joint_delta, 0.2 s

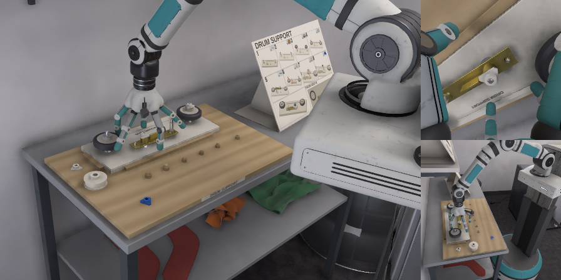R joints 14 63 78 3 39 7, 655 -145 61, -1 3 -100, 92 -40 -2, 129, tips 0 -73 147, 112 -36 129, 43 59 147, -42 59 147, -112 -36 129. Torso joints 858. Base. Camera 43 900 748, 32 -81 -50, -91 -40 7

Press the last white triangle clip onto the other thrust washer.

R500491506500503501501t500500500i500500500m500500500r500500500l501500500
